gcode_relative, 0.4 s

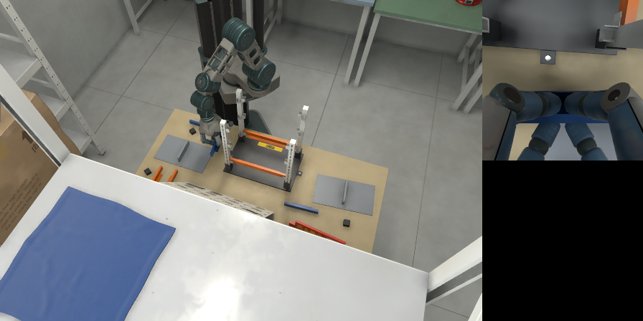R 365 -224 115, 8 10 -99, 12 -99 -9, 14, tips 0 -16 156, 16 0 156, 0 17 156, -17 0 157. Base. Camera 1327 -415 1481, -51 16 -85, 36 93 -4

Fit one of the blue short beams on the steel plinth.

G91 G1 X9.8 Y46.3 Z4.3 A-2.1 B1.5 C2.1 S0.0
